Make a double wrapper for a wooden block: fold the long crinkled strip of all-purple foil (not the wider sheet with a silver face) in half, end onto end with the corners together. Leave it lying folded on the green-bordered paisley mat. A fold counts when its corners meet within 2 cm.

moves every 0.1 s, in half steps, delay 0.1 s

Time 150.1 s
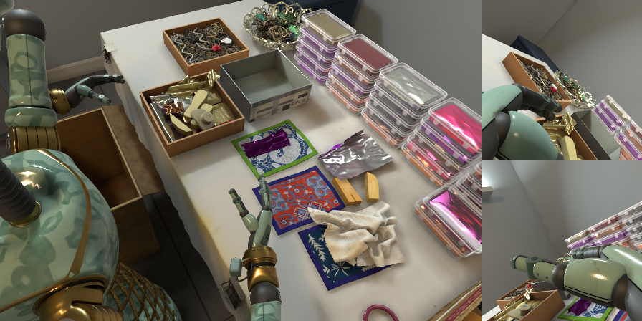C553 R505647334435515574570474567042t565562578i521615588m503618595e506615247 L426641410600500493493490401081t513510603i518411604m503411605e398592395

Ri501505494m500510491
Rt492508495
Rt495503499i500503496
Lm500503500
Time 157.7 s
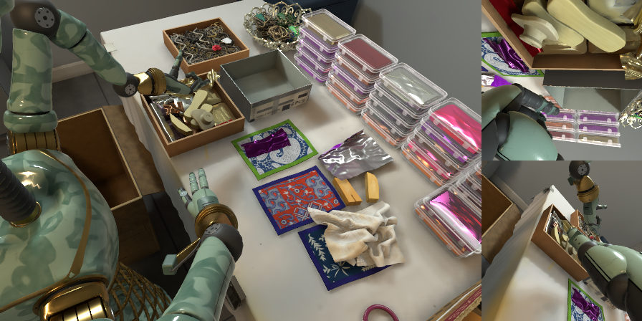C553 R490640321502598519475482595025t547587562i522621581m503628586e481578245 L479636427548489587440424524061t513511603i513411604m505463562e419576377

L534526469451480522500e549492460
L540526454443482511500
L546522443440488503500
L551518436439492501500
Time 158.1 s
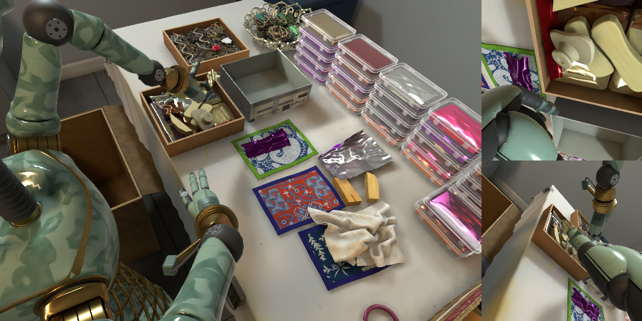C553 R490640321502598519475482595025t547587562i522621581m503628586e481578245 L487643419536529589447428545061t513511603i513411604m505463562e428574369

L551512434439496499500
L547506436443502498500e529518504
L542500445447504500500
L534496455452506501500
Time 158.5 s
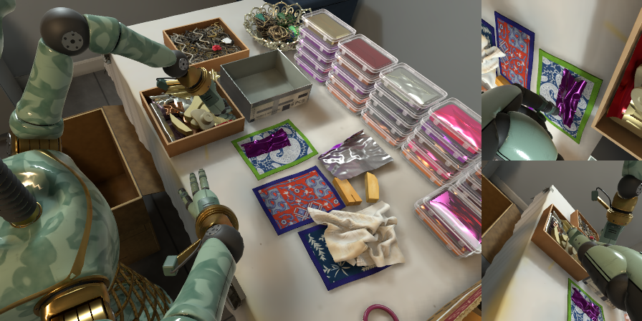C553 R490641321502598519475482595025t547587562i522621581m503628586e481578245 L499646404534565568446454571061t513511603i513411604m505463562e434577368

L525494464458506502500
L516492471462506502500
L511490476466508503500
L505488481470508504500
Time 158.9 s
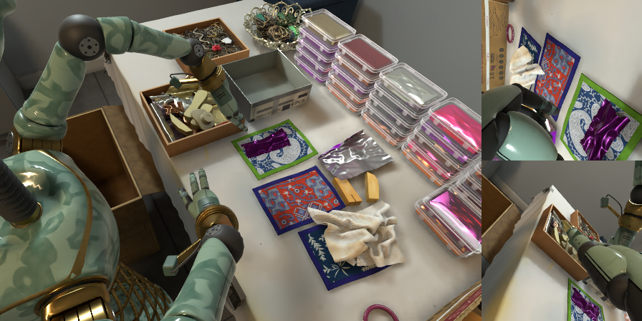C553 R490640321502598519475482595025t547587562i522621581m503628586e481578245 L505645396535583543450478584061t513511603i513411604m505463562e437582373

L502488484475506506500
L500490484479506505500e518520509
L498490486481506505500e515518508
L494490489484504504500e511516508
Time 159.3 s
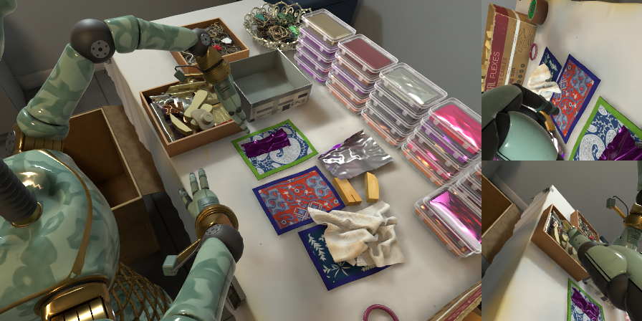C553 R490640321502598519475482595025t547587562i522621581m503628586e481578245 L506642391533591525455492589061t513511603i513411604m505463562e440585375

L495492493488504504500
L495494495490502501500
L495496495494502501500
hold
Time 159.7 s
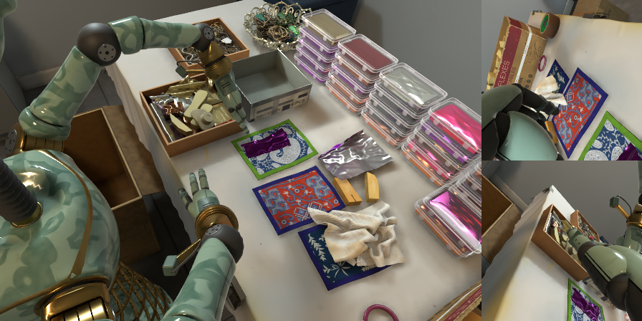C553 R490640321502598519475482595025t547587562i522621581m503628586e481578245 L505641390531594515457500590061t513511603i513411604m505463562e440586376

L498500498498500500500
hold
L496500499500500500500
hold
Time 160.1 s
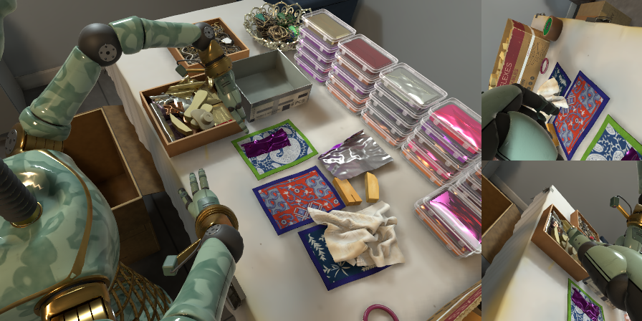C553 R490640321502598519475482595025t547587562i522621581m503628586e481578245 L505641390531594514458500591061t513511603i513411604m505463562e440587376

L498502498t500499500i500501500
L500508500i500501500
L504520501t500498501i500501501
L509538507500502500500t500499500
L514554510500504500500t500498501i500503501
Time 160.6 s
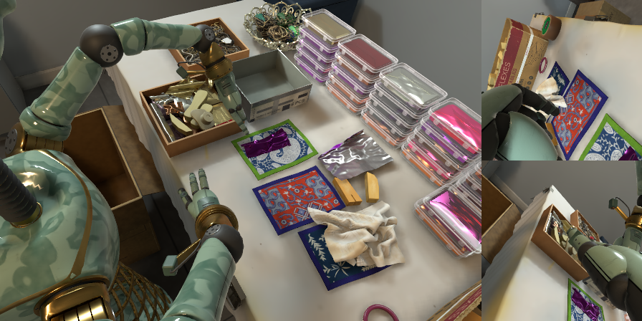C553 R490640321502598519475482595025t547587562i522621581m503628586e481578245 L506644390531594514458500591059t513509604i513412604m505463562e442590378

L520566511500504500500
L522574513500504500500t500497501i500501500
L520576513502504500500t500493502i500503501
L518572511t500497500i500500499
